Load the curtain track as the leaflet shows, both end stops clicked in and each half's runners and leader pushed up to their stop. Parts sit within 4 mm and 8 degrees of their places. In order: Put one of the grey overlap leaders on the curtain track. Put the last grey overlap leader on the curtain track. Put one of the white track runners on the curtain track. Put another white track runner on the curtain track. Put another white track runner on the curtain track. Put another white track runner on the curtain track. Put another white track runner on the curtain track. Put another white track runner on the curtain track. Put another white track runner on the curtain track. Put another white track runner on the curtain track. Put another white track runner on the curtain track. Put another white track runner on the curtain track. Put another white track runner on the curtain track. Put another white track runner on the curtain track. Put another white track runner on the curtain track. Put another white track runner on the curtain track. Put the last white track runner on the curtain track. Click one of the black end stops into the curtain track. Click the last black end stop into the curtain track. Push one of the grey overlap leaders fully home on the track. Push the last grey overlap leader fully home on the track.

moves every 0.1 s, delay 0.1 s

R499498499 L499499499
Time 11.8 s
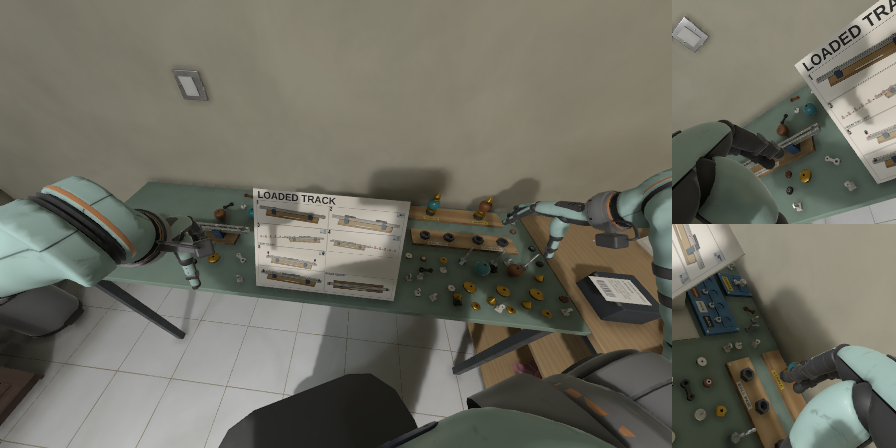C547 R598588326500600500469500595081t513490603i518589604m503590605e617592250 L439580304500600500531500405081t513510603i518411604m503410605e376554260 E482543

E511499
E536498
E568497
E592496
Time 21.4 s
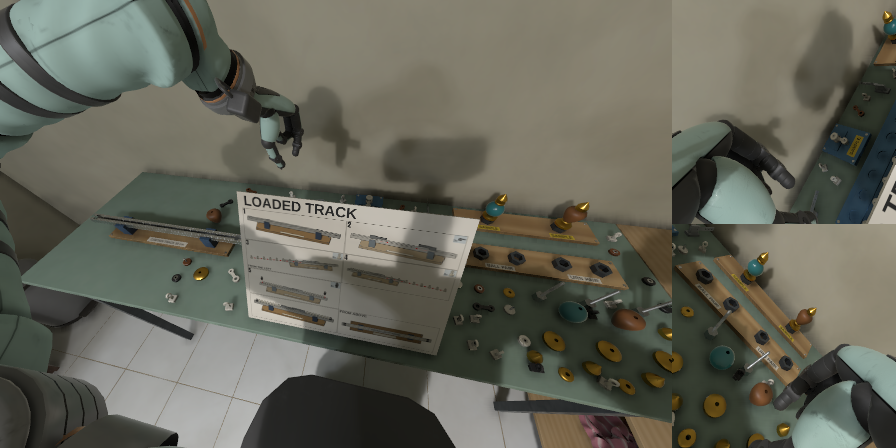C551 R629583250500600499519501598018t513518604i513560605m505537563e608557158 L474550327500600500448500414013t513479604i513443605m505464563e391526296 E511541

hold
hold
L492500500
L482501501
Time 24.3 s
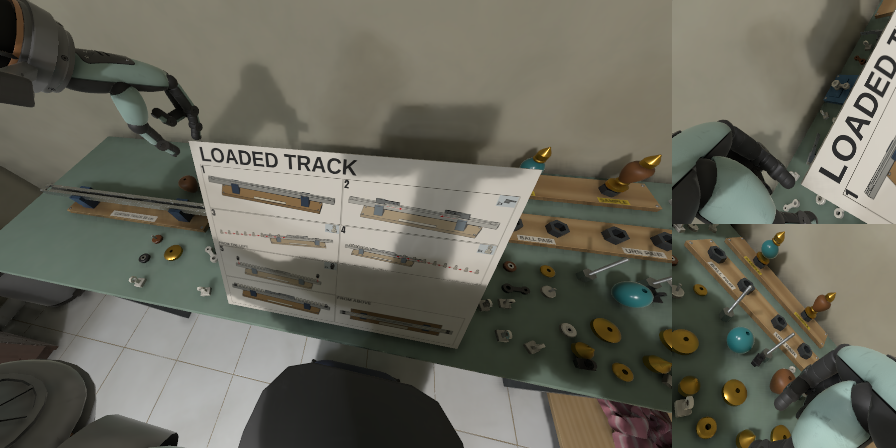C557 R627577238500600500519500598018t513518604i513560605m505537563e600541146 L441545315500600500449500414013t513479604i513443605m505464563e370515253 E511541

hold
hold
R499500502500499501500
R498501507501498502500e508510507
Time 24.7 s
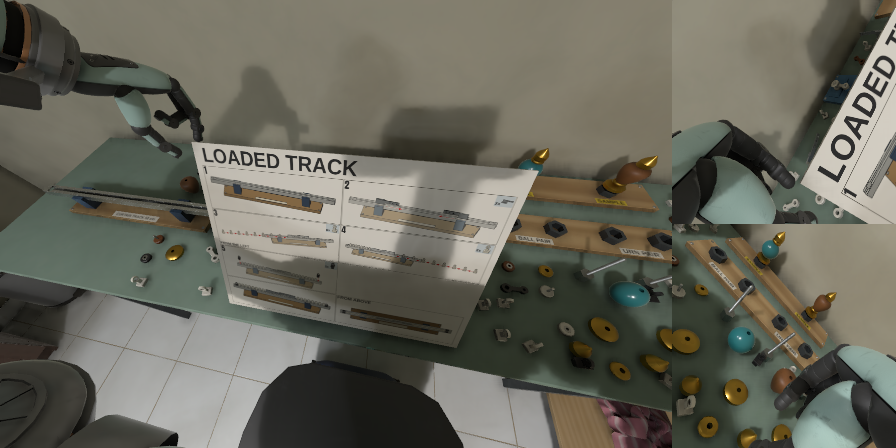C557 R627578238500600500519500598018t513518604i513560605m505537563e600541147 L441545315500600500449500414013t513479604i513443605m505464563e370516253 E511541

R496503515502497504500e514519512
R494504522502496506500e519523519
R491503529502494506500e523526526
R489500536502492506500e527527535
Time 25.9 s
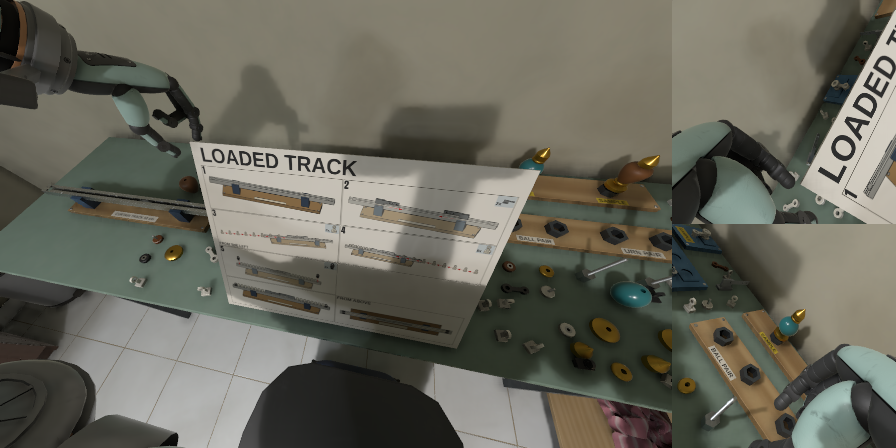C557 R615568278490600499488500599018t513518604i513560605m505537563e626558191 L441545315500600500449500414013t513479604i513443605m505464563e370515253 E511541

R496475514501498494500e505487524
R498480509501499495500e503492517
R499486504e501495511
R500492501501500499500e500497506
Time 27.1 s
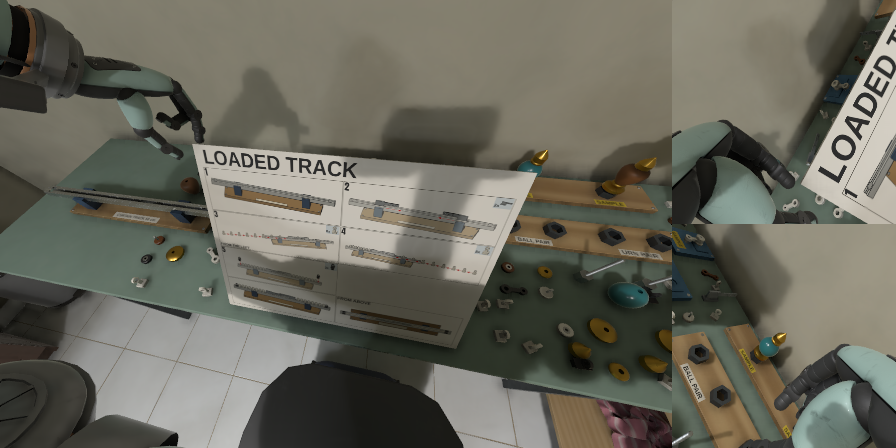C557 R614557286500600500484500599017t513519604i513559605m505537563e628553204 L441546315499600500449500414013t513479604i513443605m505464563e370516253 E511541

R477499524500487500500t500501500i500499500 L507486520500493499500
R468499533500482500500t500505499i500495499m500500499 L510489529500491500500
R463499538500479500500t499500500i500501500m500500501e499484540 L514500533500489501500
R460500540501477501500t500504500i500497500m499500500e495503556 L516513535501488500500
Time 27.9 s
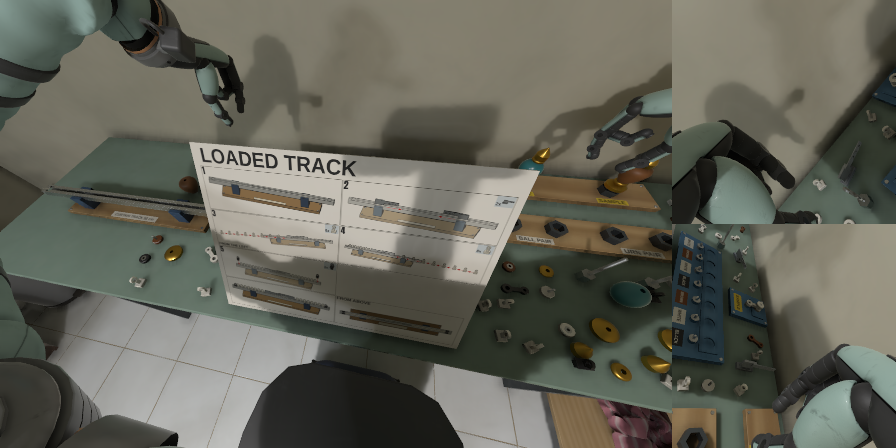C557 R584561317500600499432501573013t513522605i513557606m505536562e620553245 L452555342500600499477499403013t513479604i513443605m505464563e385540290 E511541

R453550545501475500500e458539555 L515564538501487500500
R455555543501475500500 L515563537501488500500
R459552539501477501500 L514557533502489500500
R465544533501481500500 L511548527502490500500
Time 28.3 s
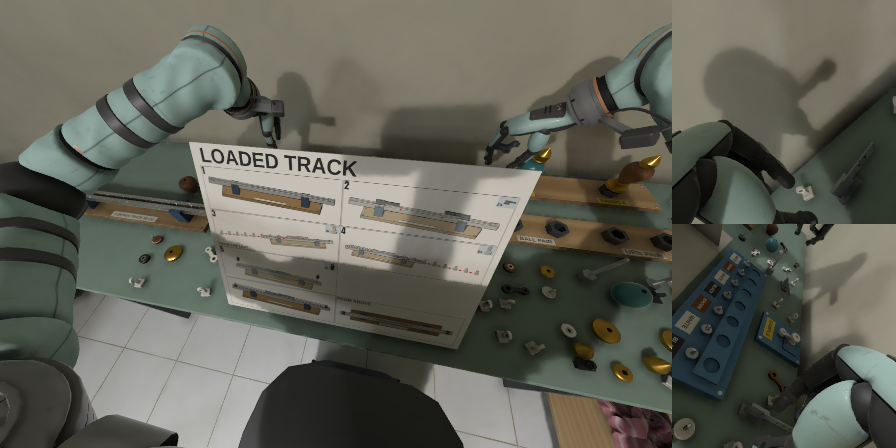C557 R565583336500600499410500543013t513521605i513557606m505536562e602566266 L460582359500600499496499400013t513479604i513443605m505464563e397556298 E511541

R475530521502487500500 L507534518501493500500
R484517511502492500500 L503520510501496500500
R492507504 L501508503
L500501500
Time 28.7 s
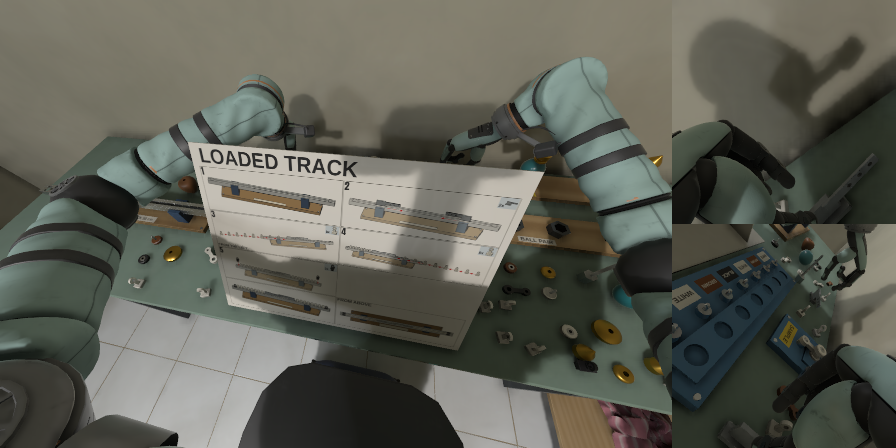C557 R556595345500600500404500527013t513521605i513557606m505536562e592569272 L463595366500600499505499400013t513479604i513443605m505464563e403561300 E511541

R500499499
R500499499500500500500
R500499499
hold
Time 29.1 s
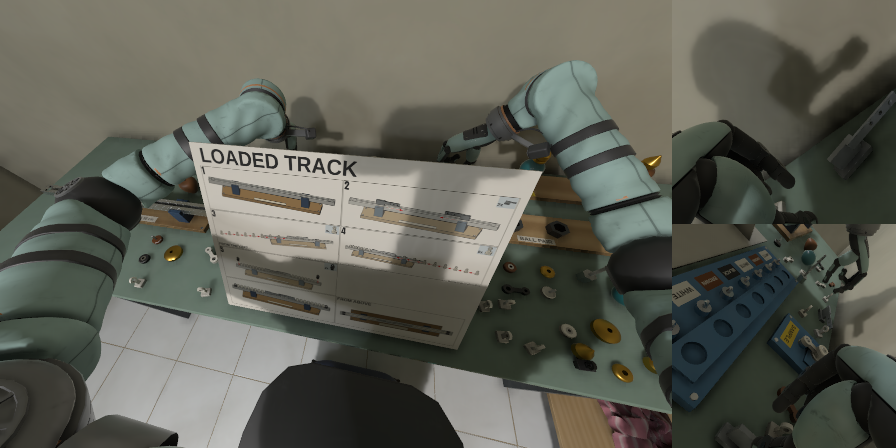C557 R555595346500600500404500526013t513521605i513557606m505536562e591569273 L463596366500600500505500400013t513479604i513443605m505464563e403562300 E511541

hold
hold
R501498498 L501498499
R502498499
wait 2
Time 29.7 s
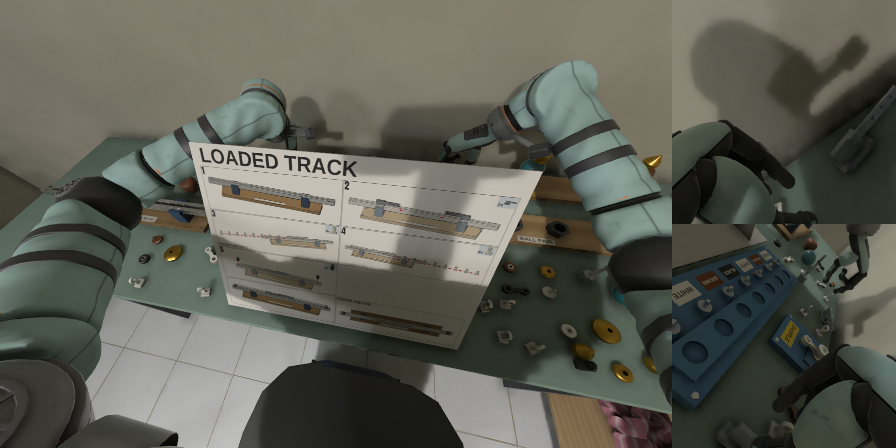C557 R556595346500600500404500526013t513521605i513557606m505536562e591569273 L463596367500600500505500400013t513479604i513443605m505464563e403562300 E511541

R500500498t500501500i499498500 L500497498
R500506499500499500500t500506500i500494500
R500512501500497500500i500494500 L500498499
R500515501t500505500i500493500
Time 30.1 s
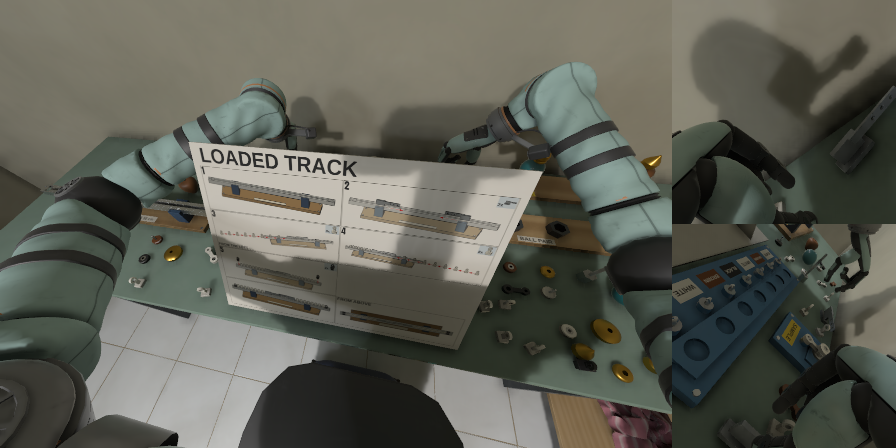C557 R556597346500600500403500526011t513523605i513556606m505536562e591570273 L463596366500600500505500400013t513479604i513443605m505464563e403562300 E511541

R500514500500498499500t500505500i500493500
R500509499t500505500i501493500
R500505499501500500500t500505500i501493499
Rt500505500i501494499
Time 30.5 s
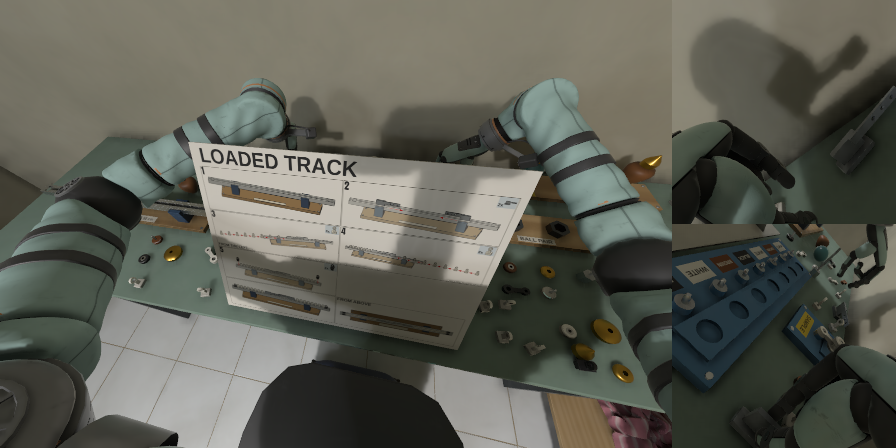C557 R556603347501600500403501523000t513530605i513547606m505536562e589572273 L463596366500600500505500400013t513479604i513443605m505464563e403562300 E511541

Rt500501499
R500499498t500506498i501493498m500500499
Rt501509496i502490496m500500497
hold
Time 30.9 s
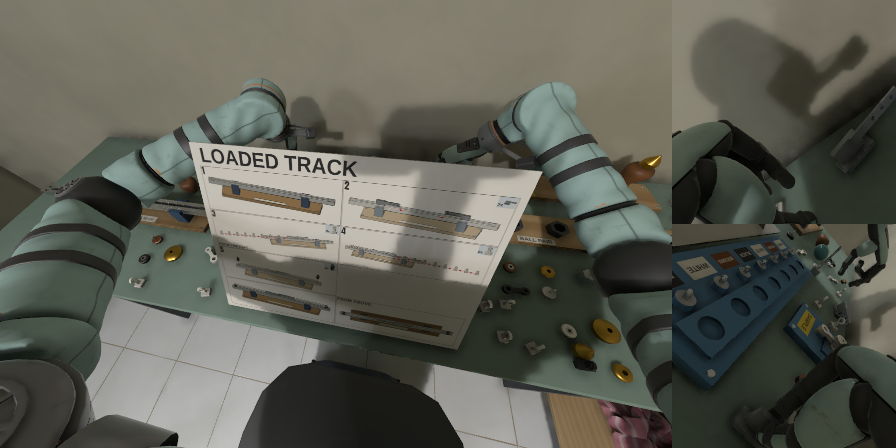C557 R556604347500600500403500523000t513530605i514544606m505537562e589572273 L463596366500600500505500400013t513479604i513443605m505464563e403562300 E511541

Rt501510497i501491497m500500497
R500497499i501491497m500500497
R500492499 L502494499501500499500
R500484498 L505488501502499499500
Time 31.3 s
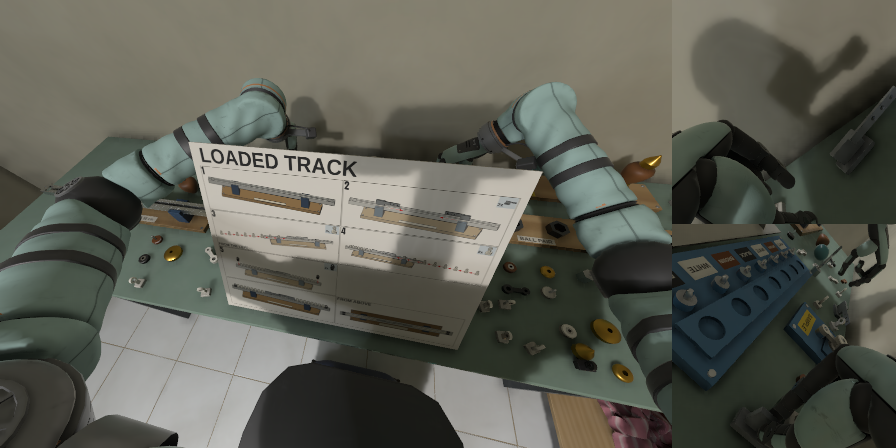C557 R556604347500600500403500523000t512531604i514544606m505537558e589572273 L463596366500600500505500400013t513479604i513443605m505464563e403562300 E511541

R500471498m500500497 L509481503503498499500
R500459498 L513477504504498499500
R502453492500501500500 L516480505505497499500
R503455484500504500500t502509497m500500498 L517487506506496499500
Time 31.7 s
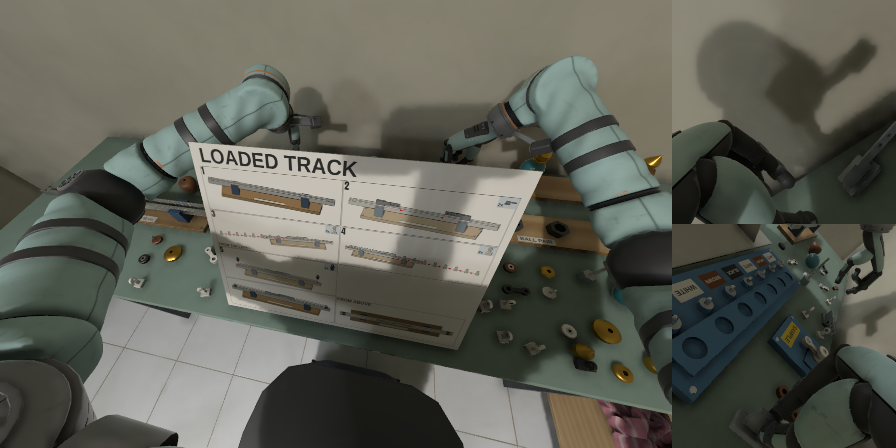C557 R556590346500600500403500523000t512531604i514544606m505537555e592564274 L468588369502600505508505400013t513479604i513443605m505464563e408559303 E511541

R506464471500508500500 L517501505506497499500
R509474457499511501500 L514514504505498499500
R511483445499513501500m500501499 L510519503504498499500
R511489438499515501500e540504451 L506519501
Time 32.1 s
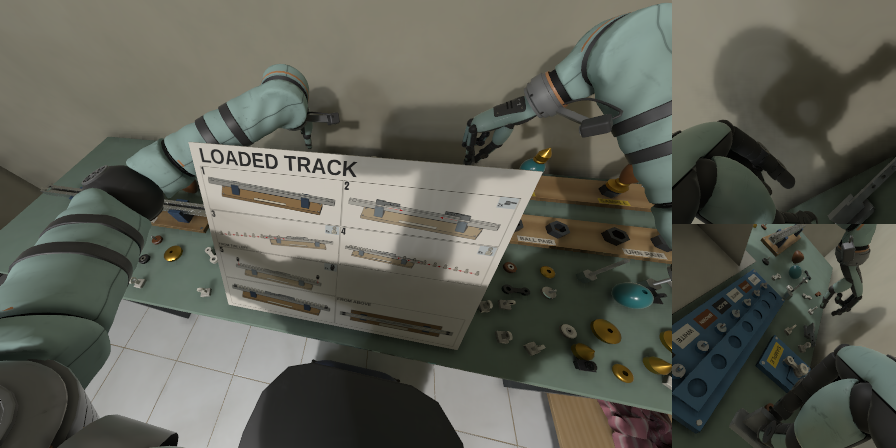C557 R559576332501600501407500536000t513531604i514544606m505537553e608563261 L474591372503599512512512401013t513479604i513443605m505464563e413563304 E511541

R511491436499516501500e537500446 L503510500
R512491437499515501500e533493444 L500502499
R511493442499514500500e527488446
R509494451499512500500e520486452 L499499499
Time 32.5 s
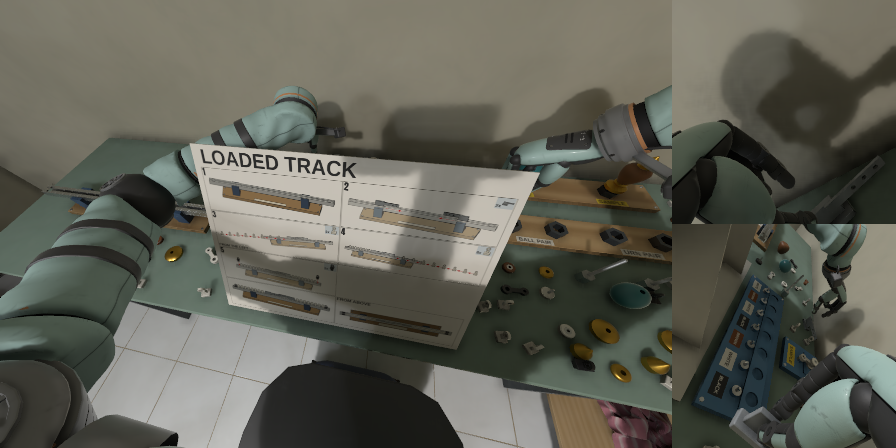C557 R564573308500600501416500554000t513531604i514544606m505538553e620562243 L476595373503599514513513402013t513479604i513443605m505464563e413565304 E511541

R506495465498508501500
R503497479498505501500
R501498490
hold
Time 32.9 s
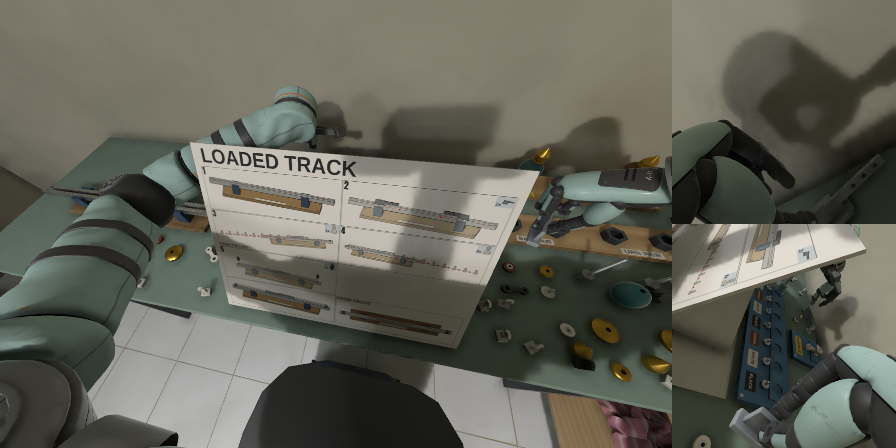C557 R567572292500600500425500566000t513531604i514544606m505538553e626556225 L475595373503599514513513402013t513479604i513443605m505464563e413565304 E511541

hold
hold
L499502499t500499500
L499507500501499500500t500495499i500504499m500500499
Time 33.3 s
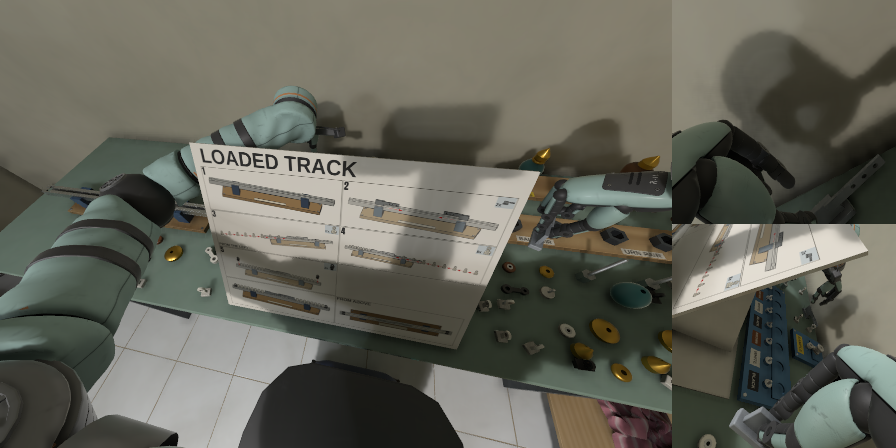C557 R567572292500600500424500566000t513531604i514544606m505538553e626556225 L475596373503599514513513402013t513479604i513443605m505464563e413565304 E511541

L500513501t500498500i500501500m500500499
L500516501i500501500
L500514501t500496499i500504499m500500499
L499509500t500501500i500499500m500500501
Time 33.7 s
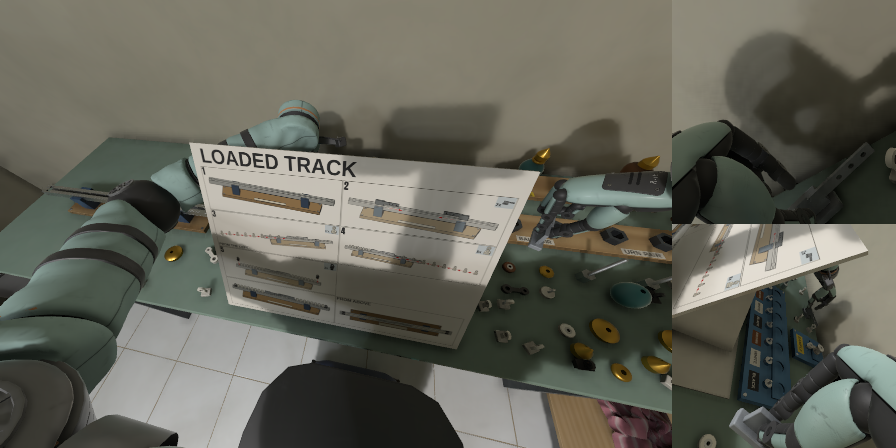C557 R567572292500600499424500566000t513531604i514544606m505538553e626556225 L476603374503599514514514402009t513476604i513445605m505464561e414568303 E511541

L499503500t500497500i500503500m500499500
Lt499501501i499499501m500500501
Lt500499500i500501500
Lt500501500i500499500
Lt500498500i500502500
Lt500496500i500503500
Li500504500
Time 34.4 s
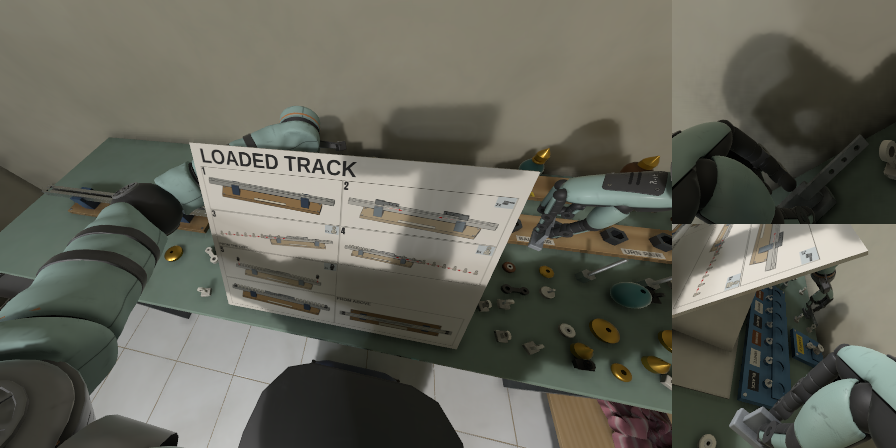C557 R567572292500600499424500566000t513531604i514544606m505538553e626556225 L476604374503599514514514402007t513474604i513446605m505464562e414569303 E511541

Lt500496500i500504500
Lt499496500i500504500
Lt500496500i501504500
Lt500496500i501504500
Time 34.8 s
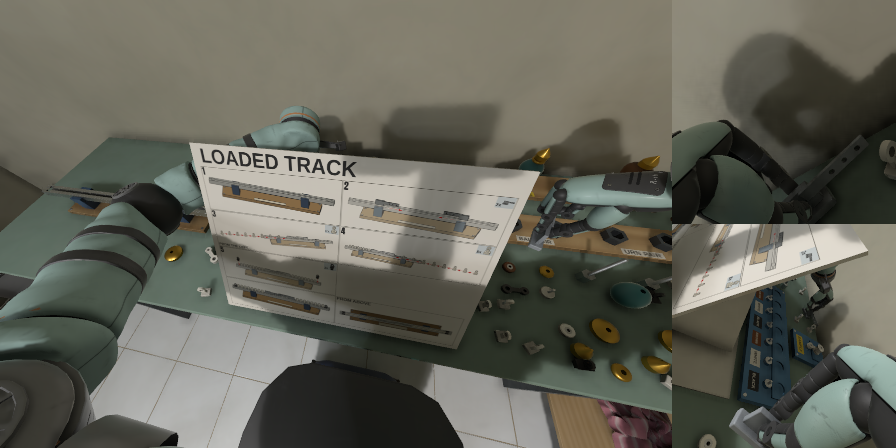C557 R567572292500600499424500566000t513531604i514544606m505538553e626556225 L476604374503599514514514402000t513470604i513450605m505464562e414569303 E511541

Lt500496500i500504500
Lt500499499i500502499
Lt501495498i501505498m500500499
Lt501493497i502508497m500500497
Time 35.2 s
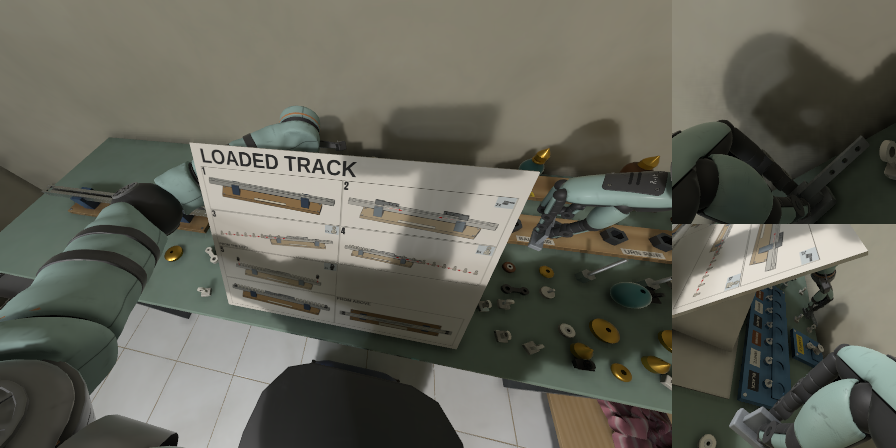C557 R567572292500600499424500566000t513531604i514544606m505538553e626556225 L476604374503599514514514402000t513468604i513453605m505464562e414569303 E511541

Li501507497
Lm500500497
Lm500500497
Lt501493498i501506498
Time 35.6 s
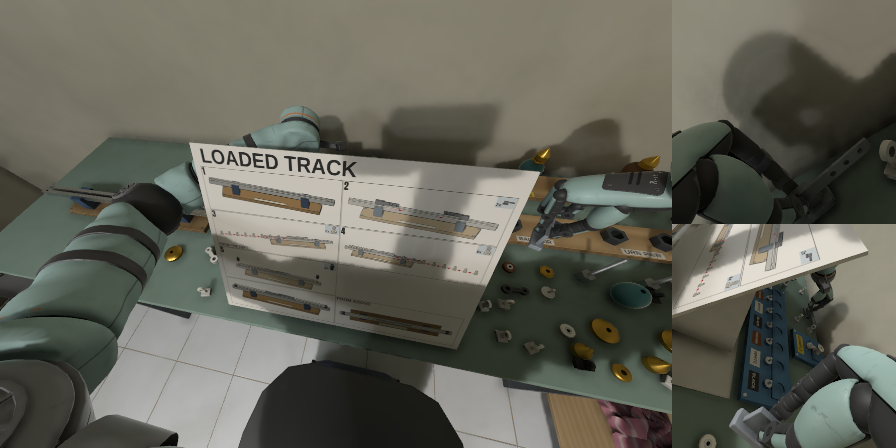C557 R567572292500600499424500566000t513531604i514544606m505538553e626556225 L476604374503599514514514402000t513467604i514454605m505463559e414569303 E511541

Lm500500497
hold
Rt503509497 L499497499
L499489499i501507498m500500498
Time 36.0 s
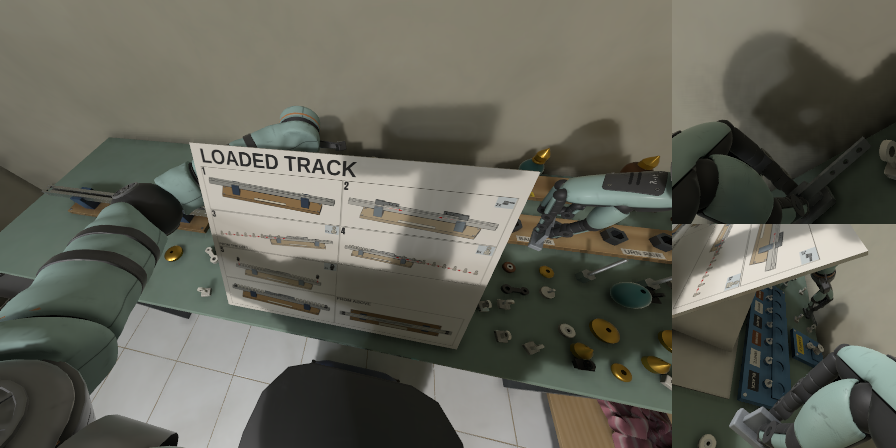C557 R567572292500600499424500566000t513531604i514544606m505538553e626556225 L476604374503599514514514402000t513467604i514453605m505463556e414569303 E511541

L500478499
L500460499
L499443498m500499498
L497432494499500500500e500468507
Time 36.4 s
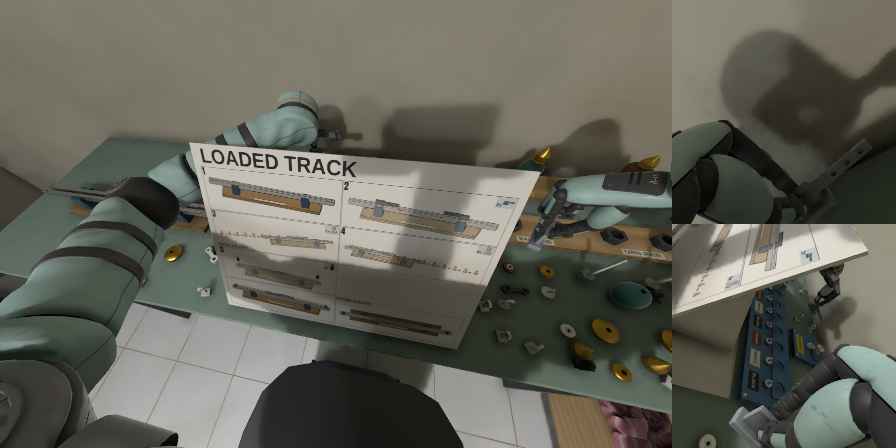C557 R567572292500600499424500566000t514531604i514544606m505538553e627556225 L476594374503599514514514402000t513467604i514454605m505463554e414565304 E511541

L493430488499501500500e497464506
L487438478498502500500e489467501
L482449469498502501500
L477457461497502501500
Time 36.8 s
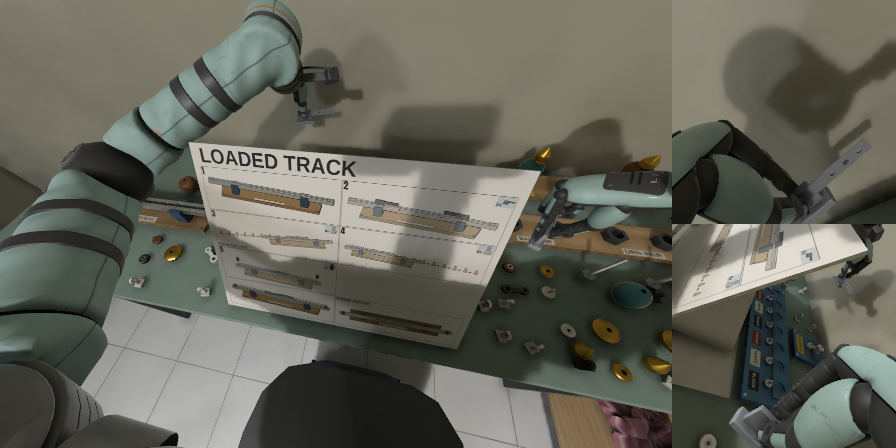C557 R567571292500600499424500566000t514531604i514544606m505538553e626556225 L473566369503599513512513402000t513467604i514454605m505462553e411550306 E511541

L474463456496503501500
L473465455496503501500
L472465455496503501500
L473465454496503501500
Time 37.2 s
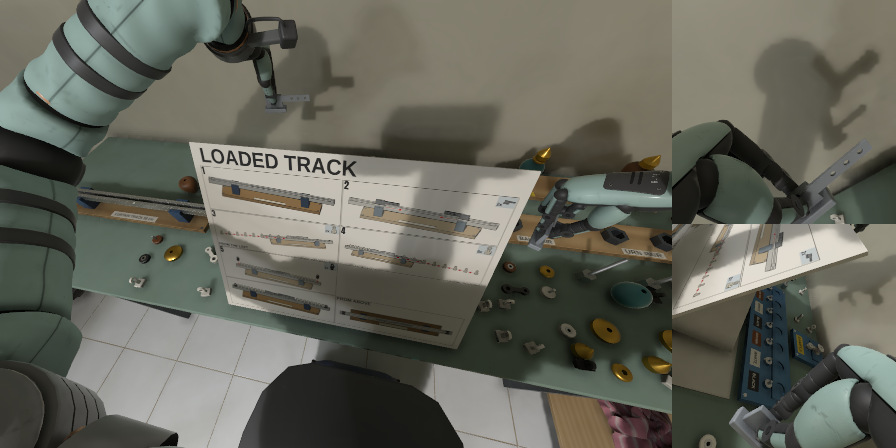C557 R567571292500600499424500566000t514531604i514544606m505538553e627556225 L462549351502600510508509401000t513467604i514454605m505462553e398538300 E511541

L473466454495503501500
L473466454495503501500
L473466455496504501500
L476468459496503501500
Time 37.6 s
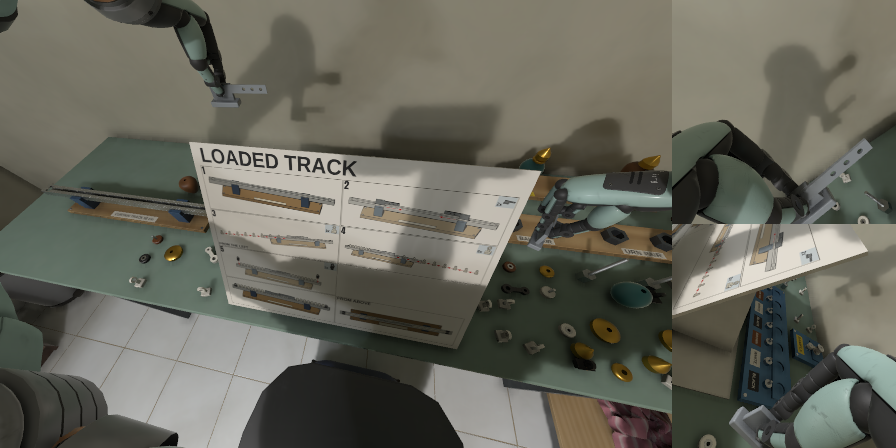C557 R567571292500600499424500566000t514531604i514544606m505538553e627556225 L451535331501600505503505400000t513467604i514454605m505462553e386524287 E511541

L480473465496502500500
L485481475497502500500
L491488485
L496493493
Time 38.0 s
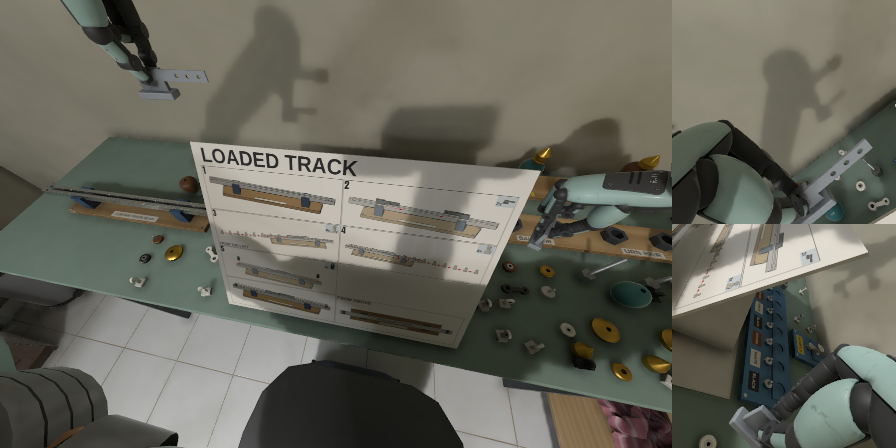C557 R567571292500600500424500566000t514531604i514544606m505538553e627556226 L442523315500600501498501400000t513467604i514454605m505462553e378516274 E511541

L499497497499500500500
L499499499
Rt501510497
hold
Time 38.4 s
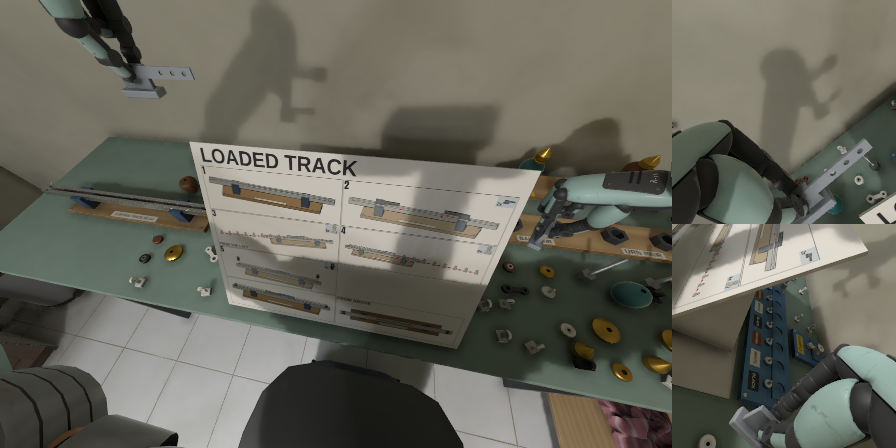C557 R567571292500600499424500566000t514531604i514544606m505538553e627556225 L441523314500600500498500400000t513467604i514454605m505462553e378516274 E511541

L500498498
R500494498501500500500e500489497 L500494498e501496501
R500487498e501475493 L500487497e500487496
R500480497e500467492 L499480496e499477491
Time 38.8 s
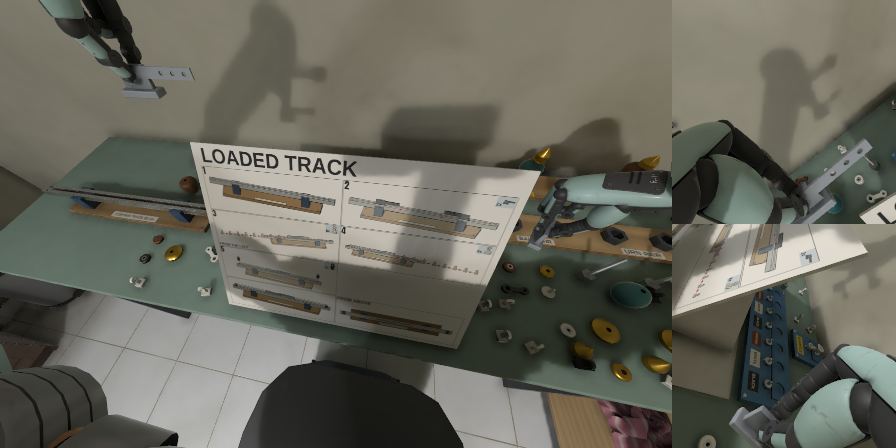C557 R567571293500600500424500566000t513531605i514544606m505538553e627552224 L441523315500600500498500400000t513467604i514454605m505462553e378515273 E511541

R500476497e498465494 L499476496501500500500e499474491
R499472498501500500500e498464496 L499472497e501471493
R500474499e497470497 L500474498e501474494
R500477500e497476499 L500478500e501476495
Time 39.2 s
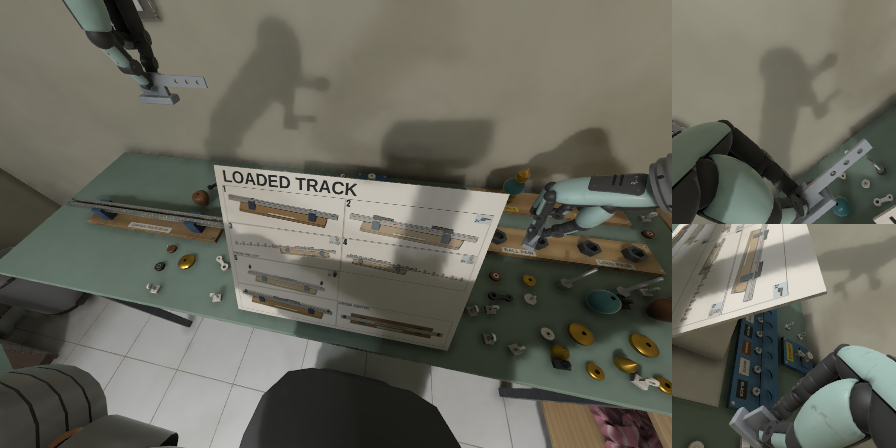C554 R568572298500600501425499566000t513531605i514544606m505538553e628550227 L442523320500600501498501400000t513467604i514454605m505462553e379516276 E511541

R500480500e497478499 L500480500e500477495
R500480499e497478498 L500479500e500477495
R500478498e497478499 L500479499e501477495
R500479499e497480500 L500480498e501479496
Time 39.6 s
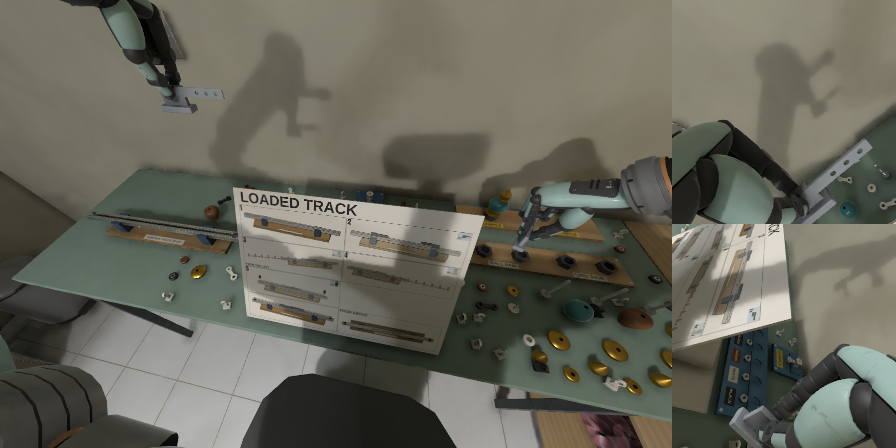C551 R569575304500600501425499566000t513531605i514544606m505538553e628550231 L444526326500600500497500400000t513467604i514454605m505462553e381516279 E511541

R500481500e497481500 L500480499e501480497
R499481500e497480500 L500480500e501479497
R499481499e497480500 L500481500e501479497
R500480499e497480500 L500481500e501479497
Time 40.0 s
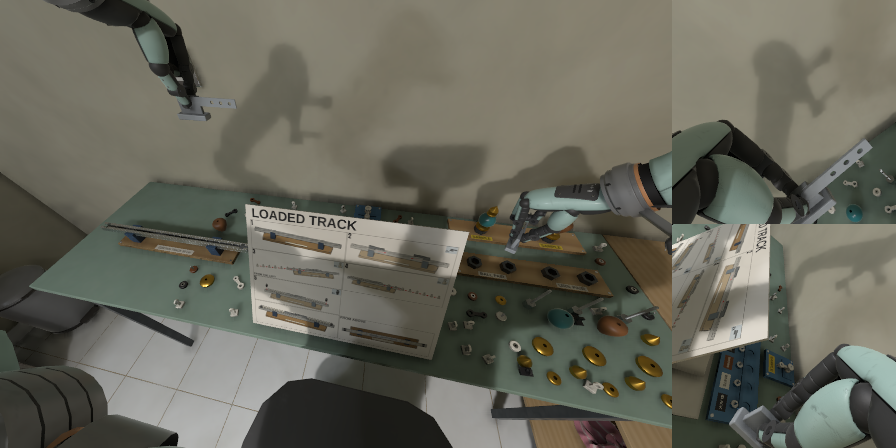C549 R571577310500600501425499566000t513531605i514544606m505538553e628550236 L445528332500600500497500400000t513467604i514454605m505462553e382516283 E511541

R500480499e497480500 L500481499e501479497
R500481499e497479500 L500481499e501479497
R500482499e497480500 L500482500e501479497
R500486500499500500500e497482500 L499486501e500480497
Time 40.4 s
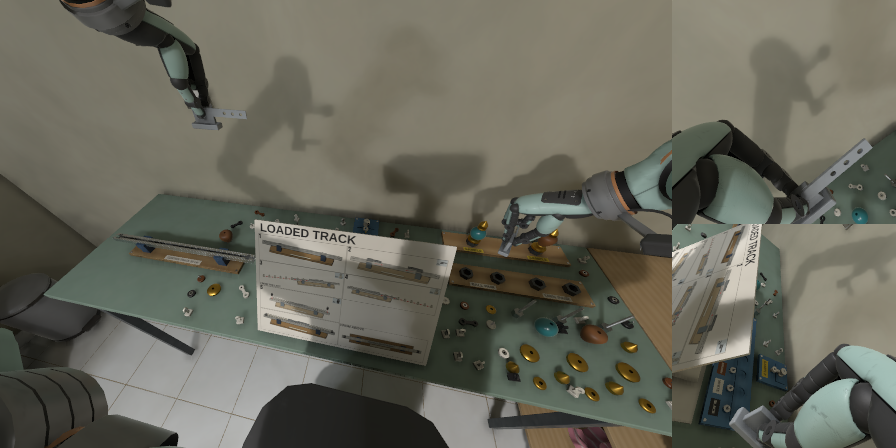C547 R572579314500600501425499566000t513531605i514544606m505538553e628551240 L446530337500600500497500400000t513467604i514454605m505462553e383516286 E511541

R500492500e498487501 L499492501e500487498
L500498500499500500500e501495500
hold
R500498500 L500497499
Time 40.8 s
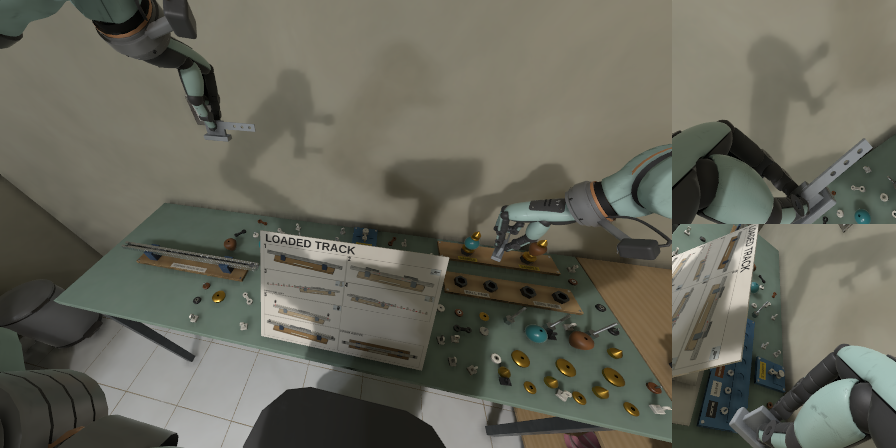C546 R572582317500600500425500566000t513531605i514544606m505538553e628553242 L447533340500600499497499400000t513467604i514454605m505462553e384518288 E511541

hold
hold
B500503500
B500514501
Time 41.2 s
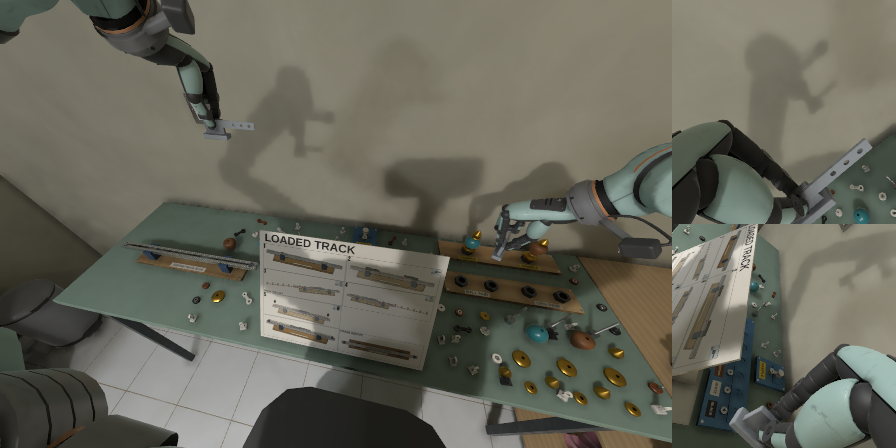C546 R572582317500600500425500566000t513531605i514544606m505538553e627553242 L447533340500600499497499400000t513467604i514454605m505462553e383518287 E511541

B501530501
B501543501
B501550502
B501550503
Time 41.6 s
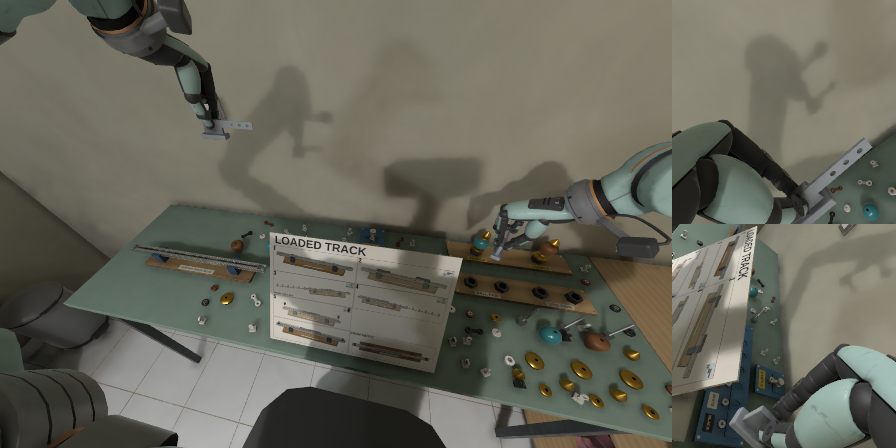C546 R571582317499600500425500566000t513531605i514544606m505538553e622553244 L445532340499600499497499400000t513467604i514454605m505462553e377519288 E511541

B501542502
B501528501
B501512500
hold
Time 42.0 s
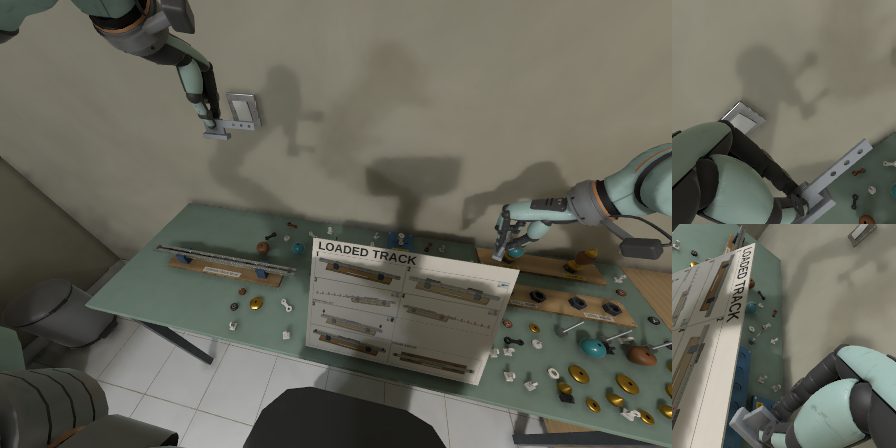C546 R574581316501600500425501566000t513531605i514544606m505538553e632553240 L448533340501600499497499400000t513467604i514454605m505462553e389518287 E511541

hold
hold
hold
hold
